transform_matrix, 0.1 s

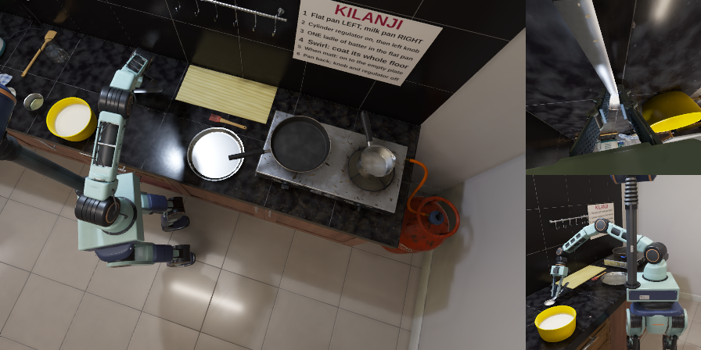R 65 636 893, -52 12 -85, -22 -98 0, 19. Base. Camera 542 -305 2244, 5 28 -96, 98 -18 0
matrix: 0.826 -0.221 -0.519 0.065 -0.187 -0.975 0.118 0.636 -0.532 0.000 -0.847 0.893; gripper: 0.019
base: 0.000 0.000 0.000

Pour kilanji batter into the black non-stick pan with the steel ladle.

matrix: 0.844 -0.223 -0.487 0.049 -0.195 -0.975 0.108 0.627 -0.499 0.004 -0.867 0.931; gripper: 0.000
